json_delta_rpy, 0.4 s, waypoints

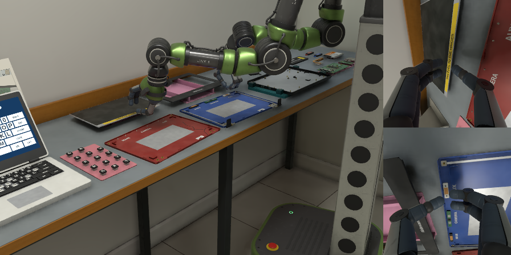R 416 -4 34, 1 -1 -100, -94 33 -1, 8, tips 0 -13 130, 12 12 130, -12 12 130. L 579 390 66, 71 -22 -67, -64 19 -74, 16, tips 0 17 146, 12 -16 146, -12 -16 146. Base. Camera -241 1607 605, 42 -82 -39, -89 -45 -1

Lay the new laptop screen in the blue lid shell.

{"right": {"position": {"x": -0.1, "y": -0.1, "z": 0.0}, "thumb": {"thumb_x": 0.0, "thumb_y": 0.0, "thumb_z": -0.8}, "index": {"index_x": 0.0, "index_y": -0.6, "index_z": -0.1}, "middle": {"middle_x": 0.0, "middle_y": 0.1, "middle_z": -0.1}}, "left": {"position": {"x": 20.4, "y": -3.1, "z": -36.3}, "rotation": {"roll": 0.5, "pitch": -0.4, "yaw": 0.8}, "thumb": {"thumb_x": 0.0, "thumb_y": 0.2, "thumb_z": -0.1}, "index": {"index_x": 0.0, "index_y": 0.4, "index_z": 0.1}, "middle": {"middle_x": 0.0, "middle_y": 0.4, "middle_z": 0.1}}, "base": {"forward": 0.0, "left": 0.1, "turn_left": 0.0}}
